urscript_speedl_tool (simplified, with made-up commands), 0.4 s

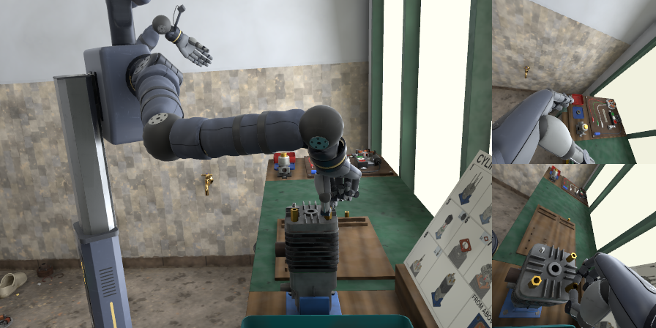R 146 330 810, -1 100 0, 44 0 90, 2, tips 17 34 106, 18 58 108, 7 43 65, -9 40 58, -21 41 53. L -158 21 1868, 82 54 -17, 1 -32 -95, 96, tips 15 12 123, 21 -106 124, 4 -106 125, -13 -107 122, -28 -104 102. Base. Camera 576, -2 26 97, 100 7 0

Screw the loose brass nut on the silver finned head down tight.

right: speedl(in_tool([-0.001, -0.007, 0.000, 0.01, -0.01, 2.09]), a=5)
right: rq_move(255)
right: set_thumb([0.000, 0.000, 0.000])
right: set_index([0.000, 0.000, 0.000])
right: set_middle([0.000, 0.003, -0.005])
right: set_ring([-0.001, 0.002, -0.003])
right: set_little([0.000, 0.002, -0.003])
left: speedl(in_tool([0.000, 0.000, 0.000, 0.00, 0.00, 0.00]), a=5)
left: rq_move(0)
left: set_thumb([0.000, 0.000, 0.000])
left: set_index([0.000, 0.000, 0.000])
left: set_middle([0.000, 0.000, 0.000])
left: set_ring([0.000, 0.000, 0.000])
left: set_little([0.000, 0.000, 0.000])
set_base([0.000, 0.000, 0.000])
